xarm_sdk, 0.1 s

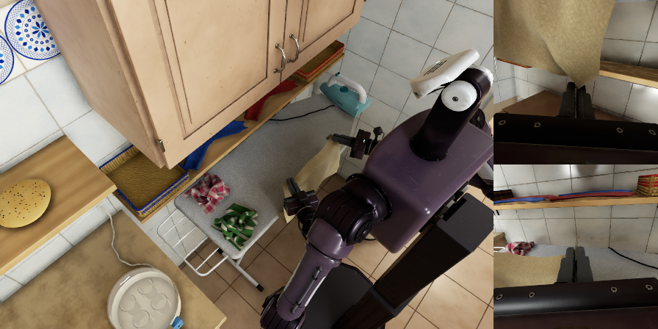R 400 -205 1094, 91 41 -9, 42 -91 0, 3. L 361 74 1095, 93 -36 -9, 37 93 -1, 3. Base. Camera -73 606 2140, 46 -36 -81, -63 -78 -2
right.set_servo_cartesian([399.7, -205.3, 1093.6, -178.0, -85.0, 22.6])
right.set_gripper_position(20)
left.set_servo_cartesian([361.2, 74.3, 1094.7, -174.5, 85.1, 164.0])
left.set_gripper_position(21)
base.move(0.0, 0.0, 0.0)

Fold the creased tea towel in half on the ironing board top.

right.set_servo_cartesian([397.3, -207.7, 1074.8, -180.1, -83.5, 22.2])
right.set_gripper_position(37)
left.set_servo_cartesian([357.4, 74.3, 1074.7, -179.0, 83.3, 161.8])
left.set_gripper_position(0)
